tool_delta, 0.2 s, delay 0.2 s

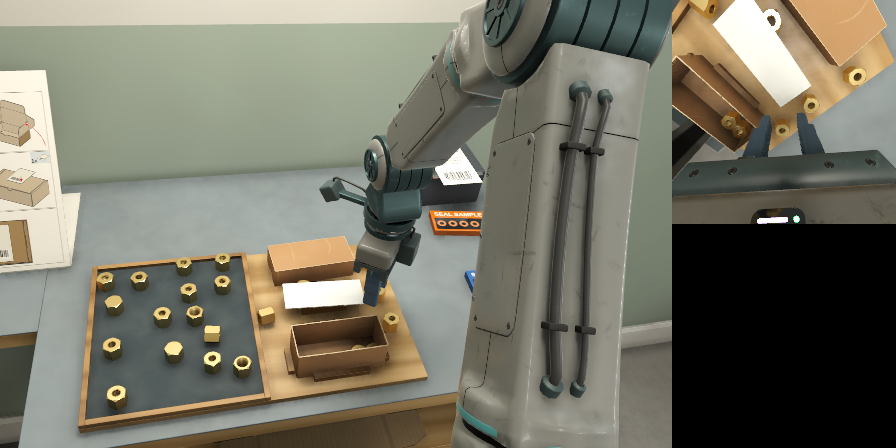R 114 636 609, 0 100 0, 38 0 92, 31. Base. Camera 1509, 6 65 76, 100 -9 0

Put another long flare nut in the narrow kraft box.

R503528503500500466500 B500500500
